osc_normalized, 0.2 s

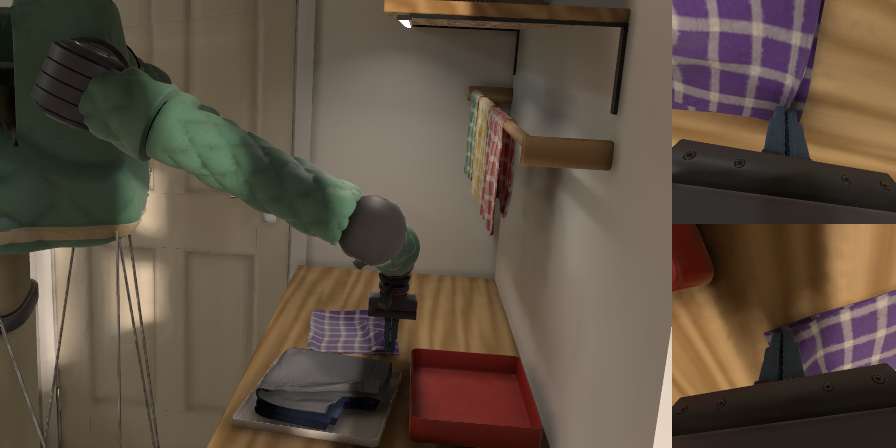R 729 48 823, 0 0 -100, -96 27 0, 2. L 781 273 822, 0 0 -100, 27 96 0, 2. Base. Camera 251 -1641 1529, 19 95 -23, 98 -18 5

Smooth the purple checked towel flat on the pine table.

[0.008, -0.004, -0.017, 0.000, 0.000, 0.000, 1.00, 0.013, 0.002, -0.012, 0.000, 0.000, 0.000, 1.00, 0.000, 0.000, 0.000]
